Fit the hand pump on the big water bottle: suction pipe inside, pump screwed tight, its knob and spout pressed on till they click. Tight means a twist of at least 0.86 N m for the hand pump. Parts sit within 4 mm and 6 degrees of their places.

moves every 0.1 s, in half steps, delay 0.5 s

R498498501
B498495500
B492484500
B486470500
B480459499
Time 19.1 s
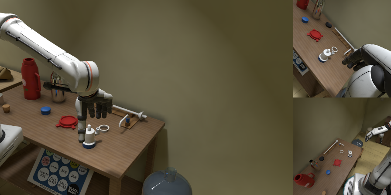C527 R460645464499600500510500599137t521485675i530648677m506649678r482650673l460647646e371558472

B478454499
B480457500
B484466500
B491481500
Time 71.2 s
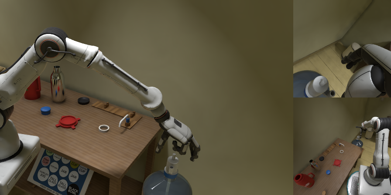C527 R550689488499600500599501487137t522487676i534649677m509646678r486556591l469555583e427574476

R497506510499496498500t500508502i500494501m500497500
R499514521499492498500t500514502i500489501m500492500
R500526530500486500500t500516501i500486501m500488500
R502530532502484499500t500512500i500488500m500488500
R499534528502486499500t500510500i500489500m500488500
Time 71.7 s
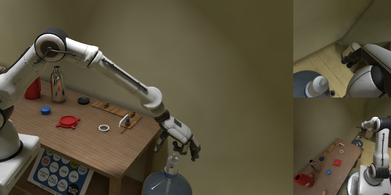C527 R550689488499600500599501487137t521484675i534649677m509649678r486557593l470555585e427574476

R498538524500490500500t500512500i500489500m500488500
R500538513500494500500t500513500i500489500m500488500
R498540507t500511500i500489500m500488500
R498534501t500509500i500489500m500488500
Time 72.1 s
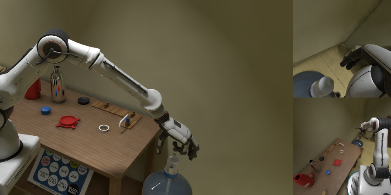C527 R551694494500600500600500496113t522501677i534633678m509637678r486557593l470555585e430576477

R498530501502500499500t500509500i500488500m500488500
R499522498t500509500i500488500m500488500
R497516500t500509500i500488500m500488500
R497508500t500509500i500487500m500488500
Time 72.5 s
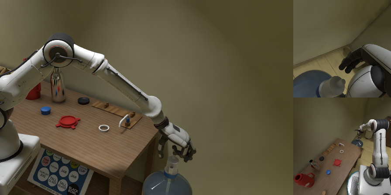C527 R551703497499600499600501501083t522516677i534619678m509622678r486557593l470555585e434580478

Rt500510500i500496500m500488500
Rt500510500i500501500m500501500
Rt500506498i499493498m500495498
R496500501t502523494i498482496m500486495r500501497l500501497
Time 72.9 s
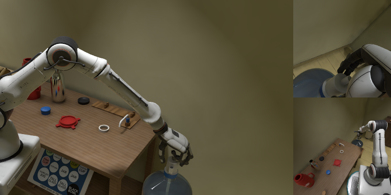C527 R551708497500600500600500502057t522527677i534603678m509606678r486557593l470555585e436582479

Rt503538487i497473493m499476492r500500496l501500496
Rt504544484i497472492m499475490r500500496l501501496
Rt504546483i496472492m499475490r500500496l501501496
Rr500500496
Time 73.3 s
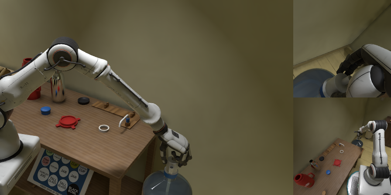C527 R551708497500600500600500501047t522534677i534601678m509602678r486557593l470555585e436582479

Rr500501496l500501497
Rr500501496l500501497
R496498501500502500500
R496498501500512500500r500501496l500501497
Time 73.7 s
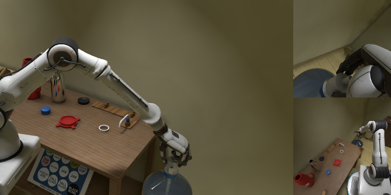C527 R551709497500600500600500501044t522534676i534599678m508600678r486557588l470557580e436583479

R496500501498522501500
R496500501498530501500t506545484r499501497l500501497
R496500498500534500500
R494500499500538500500r499502499
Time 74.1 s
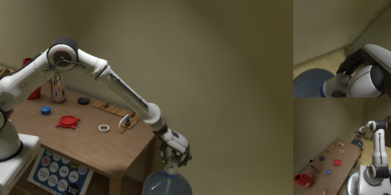C527 R551708497500600500600500501044t521535676i534599678m508600678r486558584l470558576e436583479

R496498501498538501500
R496498501498538501500
R496498501498538501500
R496498501498536501500
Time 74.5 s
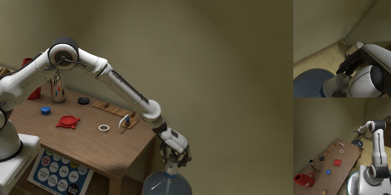C527 R551709497500600501598500481044t520535676i534599678m508600678r486559580l469559573e436583482

R494498499498530501500
R494498499500526500500
R494500499500524500500
R496500501498524501500
